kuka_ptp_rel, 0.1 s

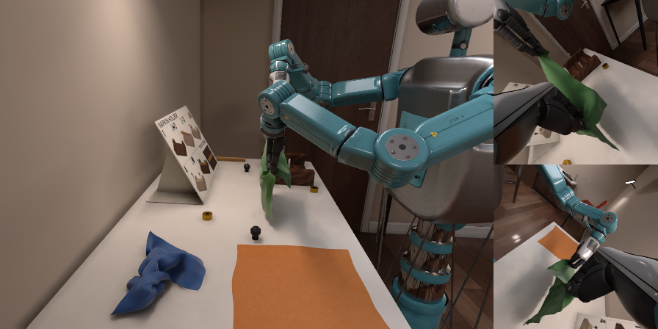R joints 77 25 -44 86 88 -93 -29, 507 -92 292, 0 0 -100, 12 99 0, 0, tips 16 38 124, 17 50 125, 4 47 125. L joints 66 18 -44 75 78 -88 -46, 532 68 173, 0 0 -100, -3 100 0, 0, tips 14 -38 125, 18 -51 126, 4 -52 125. Torso joints 347. Base. Camera 605 895 436, 0 -95 -30, -100 -2 4

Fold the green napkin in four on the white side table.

R: GRIP(0.2)
